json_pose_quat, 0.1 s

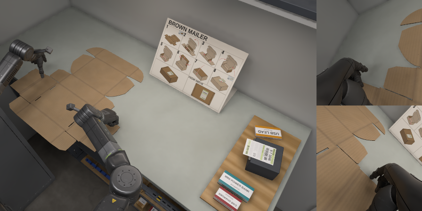R 527 178 867, -7 -2 -100, 98 18 -7, 67, tips 15 -12 123, 15 96 126, 6 43 74, -10 40 66, -22 39 60. L 550 644 923, -2 0 -100, -66 -75 1, 70, tips 15 12 123, 15 -103 125, 6 -43 74, -10 -40 66, -21 -39 60. Base. Camera 184 -390 1832, 48 38 -79, 64 -77 1
{"right": {"position": [0.527, 0.178, 0.867], "rotation": [0.021, -0.640, -0.768, 0.027], "gripper": 0.067, "thumb": [0.015, -0.012, 0.123], "index": [0.015, 0.096, 0.126], "middle": [0.006, 0.043, 0.074], "ring": [-0.010, 0.040, 0.066], "little": [-0.022, 0.039, 0.060]}, "left": {"position": [0.550, 0.644, 0.923], "rotation": [0.004, 0.935, -0.355, -0.009], "gripper": 0.070, "thumb": [0.015, 0.012, 0.123], "index": [0.015, -0.103, 0.125], "middle": [0.006, -0.043, 0.074], "ring": [-0.010, -0.040, 0.066], "little": [-0.021, -0.039, 0.060]}, "base": [0.000, 0.000, 0.000]}

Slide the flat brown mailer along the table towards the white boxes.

{"right": {"position": [0.526, 0.177, 0.864], "rotation": [0.024, -0.640, -0.768, 0.032], "gripper": 0.065, "index": [0.015, 0.091, 0.127], "little": [-0.021, 0.039, 0.060]}, "left": {"position": [0.543, 0.632, 0.901], "rotation": [0.024, 0.939, -0.342, -0.010], "gripper": 0.071, "index": [0.016, -0.105, 0.124]}}
